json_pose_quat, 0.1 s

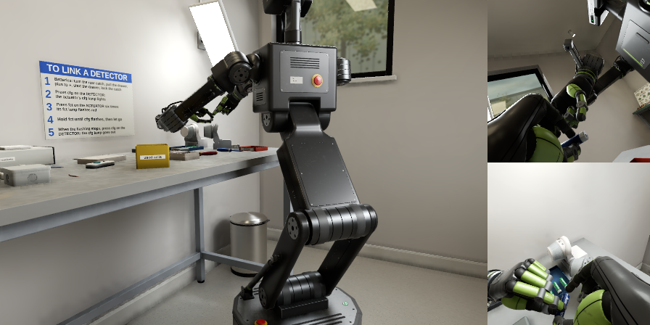R 433 205 1034, 13 69 -71, 98 -19 0, 23, tips 15 21 124, 15 73 125, 6 43 75, -10 40 66, -21 39 59. L 437 228 1008, -16 -89 -43, 7 42 -90, 2, tips 15 -34 124, 16 -57 125, 7 -45 63, -10 -43 56, -22 -41 51. Base. Camera -1169 641 988, 93 -34 -12, -34 -94 -1
{"right": {"position": [0.433, 0.205, 1.034], "rotation": [0.243, -0.711, -0.590, -0.296], "gripper": 0.023, "thumb": [0.015, 0.021, 0.124], "index": [0.015, 0.073, 0.125], "middle": [0.006, 0.043, 0.075], "ring": [-0.010, 0.040, 0.066], "little": [-0.021, 0.039, 0.059]}, "left": {"position": [0.437, 0.228, 1.008], "rotation": [0.050, -0.072, -0.842, 0.533], "gripper": 0.002, "thumb": [0.015, -0.034, 0.124], "index": [0.016, -0.057, 0.125], "middle": [0.007, -0.045, 0.063], "ring": [-0.010, -0.043, 0.056], "little": [-0.022, -0.041, 0.051]}, "base": [0.000, 0.000, 0.000]}

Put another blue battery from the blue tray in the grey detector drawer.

{"right": {"position": [0.434, 0.213, 1.026], "rotation": [0.243, -0.710, -0.590, -0.297], "thumb": [0.015, 0.020, 0.124]}, "left": {"position": [0.437, 0.227, 1.008], "rotation": [0.050, -0.072, -0.842, 0.532], "gripper": 0.000, "thumb": [0.016, -0.050, 0.118], "index": [0.018, -0.042, 0.119], "ring": [-0.011, -0.043, 0.056], "little": [-0.021, -0.040, 0.051]}}
